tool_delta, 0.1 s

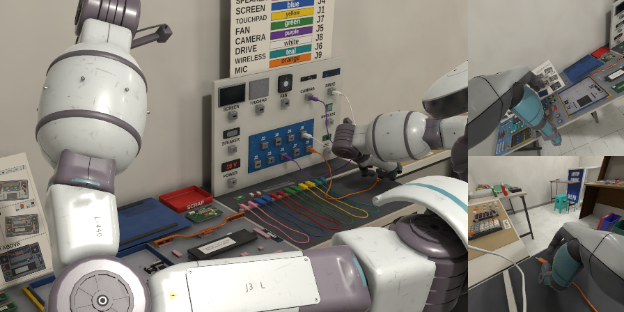R 481 868 1979, 9 82 57, 99 0 -14, 11, tips 24 36 133, 26 81 135, 9 55 93. L -241 404 1096, 0 100 0, 63 0 -78, 119, tips 21 14 152, 30 -130 154, 6 -130 154. Base. Camera 887, 1 38 93, 100 -1 0

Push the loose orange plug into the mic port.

R504501512501500503501t500500501i500500500m500500500 L500499501 B500500500
